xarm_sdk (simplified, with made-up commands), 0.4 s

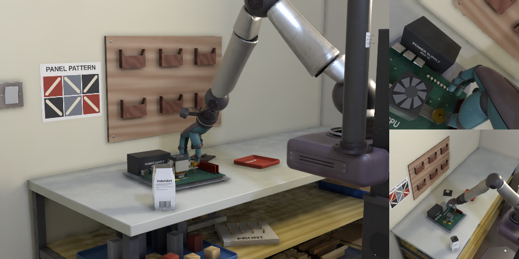R 569 169 59, 0 0 -100, 100 2 0, 37, tips 11 19 124, 24 71 125, 7 72 125, -10 40 66, -21 39 59. Base. Camera -819 1131 445, 81 -57 -17, -58 -82 0
arm.set_servo_cartesian([568.8, 168.5, 59.0, 179.9, 0.1, 91.3])
arm.set_gripper_position(327)
arm.move_thumb(10.9, 19.5, 124.2)
arm.move_index(23.8, 71.2, 125.4)
arm.move_middle(6.5, 71.6, 125.4)
arm.move_ring(-9.9, 40.5, 65.9)
arm.move_little(-21.1, 39.3, 59.5)
base.move(0.0, 0.0, 0.0)

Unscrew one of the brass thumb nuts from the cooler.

arm.set_servo_cartesian([559.9, 193.9, 58.4, 179.9, 0.1, 91.2])
arm.set_gripper_position(291)
arm.move_thumb(16.3, 23.6, 124.2)
arm.move_index(23.8, 71.1, 125.3)
arm.move_middle(6.6, 71.6, 125.5)
arm.move_ring(-9.9, 40.5, 65.5)
arm.move_little(-20.8, 38.8, 58.7)
base.move(0.2, 0.0, 0.0)
